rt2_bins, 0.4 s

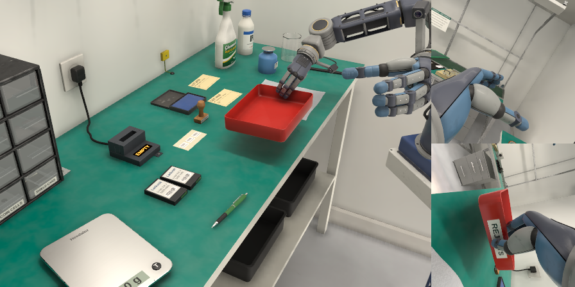R 432 -536 93, 51 -2 -86, 52 80 30, 0, tips 13 32 104, 17 44 105, 4 43 105, -11 43 103. L 618 74 426, 99 -14 -8, -15 -97 -19, 81, tips 13 10 103, 18 -89 104, 3 -89 105, -11 -90 102. Camera 949 533 669, -23 -81 -54, -96 27 1

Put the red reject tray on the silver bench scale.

0 138 149 153 127 119 97 255 128 128 128 128 128 128 128 128 128 128 128 128 128 128 128 128 128 128 0 128 128 128 128 128 128 128 128 128 128 128 128
